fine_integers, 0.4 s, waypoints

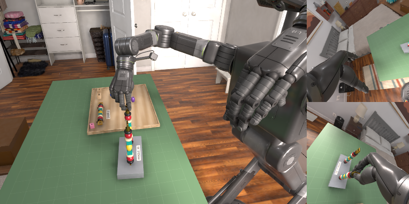R 455 -239 211, 0 -1 -100, 55 84 -1, 0, tips 14 36 124, 24 50 126, 6 52 125, -10 41 57, -22 41 51. L 362 218 439, 0 0 -100, -100 0 0, 96, tips 15 12 123, 21 -106 124, 4 -106 125, -13 -107 122, -28 -104 102. Base. Camera 665 437 643, -37 -78 -51, -91 43 0
45498,-23894,21145,8950,30094,-91,9,1371,3593,12376,2379,4972,12552,565,5233,12458,-1021,4119,5710,-2161,4118,5145,36243,21782,43884,22210,-22191,-54,9600,1506,1200,12308,2108,-10565,12424,399,-10619,12530,-1253,-10689,12154,-2812,-10437,10222,0,0,0

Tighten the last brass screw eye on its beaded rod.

45485,-23790,21094,19479,24686,-46,0,1694,5697,11529,2030,3758,11981,517,4306,11965,-1044,4140,5699,-2154,4207,5052,36226,21768,43891,22215,-22194,-55,9600,1506,1200,12308,2108,-10565,12424,399,-10619,12530,-1253,-10689,12154,-2812,-10437,10222,2,2,1
